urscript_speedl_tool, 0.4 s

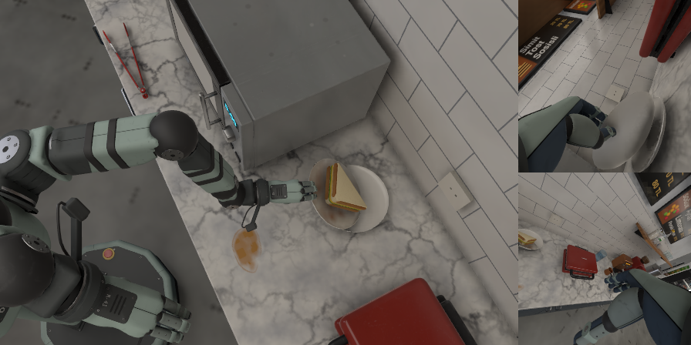R -141 630 53, 0 100 0, 95 0 -32, 81, tips 13 -10 103, 18 89 104, 3 90 105, -11 90 102. L 135 1080 358, 73 64 25, -68 71 17, 0, tips 13 -36 103, 17 -46 105, 2 -43 104, -10 -42 102. Camera 1181, 0 93 36, 100 -1 0

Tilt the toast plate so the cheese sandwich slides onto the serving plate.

speedl(in_tool([0.000, 0.000, 0.000, 0.00, 0.00, 0.00]), a=5) # right
rq_move(0) # right
set_thumb([0.000, 0.000, 0.000]) # right
set_index([0.000, 0.000, 0.000]) # right
set_middle([0.000, 0.000, 0.000]) # right
set_ring([0.000, 0.000, 0.000]) # right
speedl(in_tool([-0.011, -0.049, -0.001, -0.28, 0.06, 0.08]), a=5) # left
rq_move(255) # left
set_thumb([0.000, 0.000, 0.000]) # left
set_index([0.000, 0.000, 0.000]) # left
set_middle([0.000, 0.000, 0.000]) # left
set_ring([0.000, 0.000, 0.000]) # left
